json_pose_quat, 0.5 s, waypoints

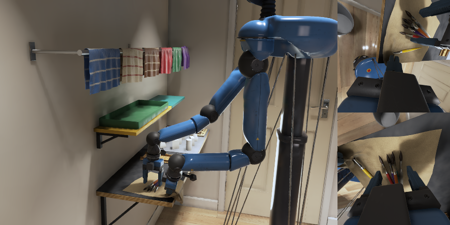R 520 103 795, 1 3 -100, 99 -12 1, 71. L 413 185 804, 25 -48 -84, -1 -87 50, 2. Base. Camera 106 1441 1468, 24 -95 -22, -97 -25 2
{"right": {"position": [0.520, 0.103, 0.795], "rotation": [0.006, -0.749, -0.662, -0.013], "gripper": 0.071}, "left": {"position": [0.413, 0.185, 0.804], "rotation": [0.256, 0.958, 0.025, 0.125], "gripper": 0.002}, "base": [0.000, 0.000, 0.000]}

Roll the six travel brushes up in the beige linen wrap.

{"right": {"position": [0.520, 0.107, 0.779], "rotation": [0.004, -0.749, -0.662, -0.008]}, "left": {"gripper": 0.000}}
